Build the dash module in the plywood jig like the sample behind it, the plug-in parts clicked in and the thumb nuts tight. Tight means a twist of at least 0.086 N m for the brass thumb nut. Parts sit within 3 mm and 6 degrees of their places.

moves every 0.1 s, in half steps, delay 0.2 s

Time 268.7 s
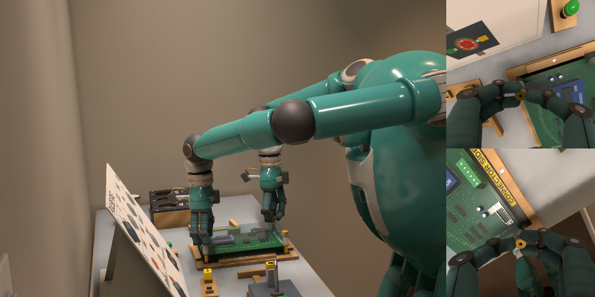C510 R525632709499600500556501583004t500486629i512508630m488506631e525579783 L483632670500600501541499591004t500514629i512493630m488493630e536555620

R500500500500612500500e504510499 L502500500500616500500
R500500500500614500500e502498502 L500500498498616500500
R500500500500614500500 L500500498498616500500
R500500500500612500500e500500500 L500500498500616500500
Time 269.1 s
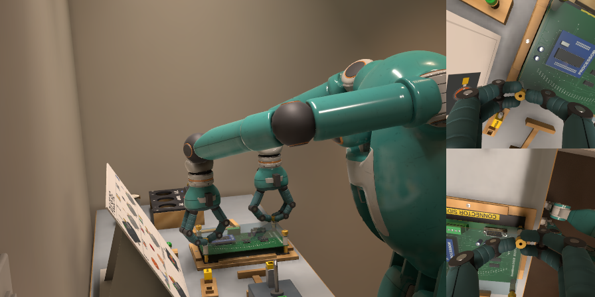C510 R525632709499600500599501515004t500486629i512508630m488506631e526582783 L483632670499600501596500529004t500514629i512493630m488493630e536555620

R500500500502612500500 L500500500500616500500
R500500500502614500500 L500500500500608500500
R500500500500614500500t500508496i500494498m500493497 L500500500500568500500t500493497i500504498m500506497
R500500500500604500500e512522498 L500500500500526500500
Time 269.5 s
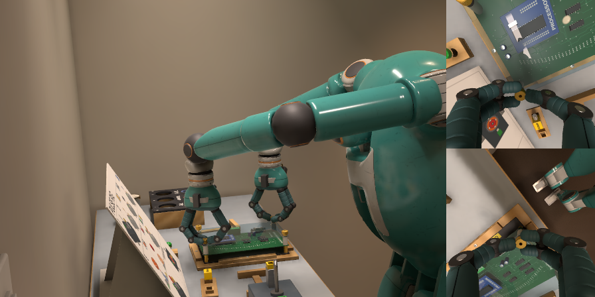C510 R525632709499600500570501429004t500486629i512508630m488506631e527585782 L483632670499600501582501443004t500514629i512493630m488493630e536556620

R500500500500566500500 Lt500494497m500505497
R500500500500526500500t500506497i500495498m500494497 Lt500495498i500503499m500504498
Rm500495497
hold
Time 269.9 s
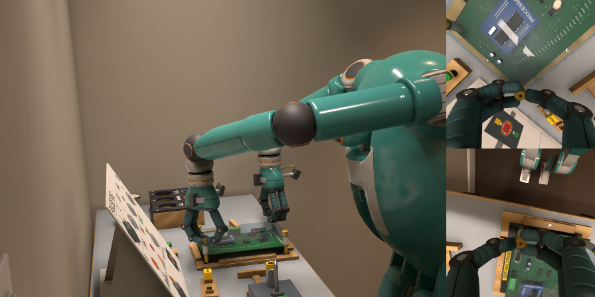C510 R525632709499600500537500407004t500486629i512508631m488506631e529588782 L483632670499600501579501439005t500514629i512493631m488492630e536556620

Rt500504498i500497498m500497498 Lt500496498i500502499m500504498
R500498500500496500500t500501499i500499499m500499499 L500498500500498500500t500499499i500501499m500501499
R500496500500492500500t500499500i500501500m500501500 L500496500500494500500t500501500i500499500m500499500
R500496500500484500500t500498500i500502500m500502500 L500496500500484500500t500502500i500498500m500498500
R500498500500468500500t500497500i500503500m500503500 L500498500500468500500t500503500i500497500m500497500
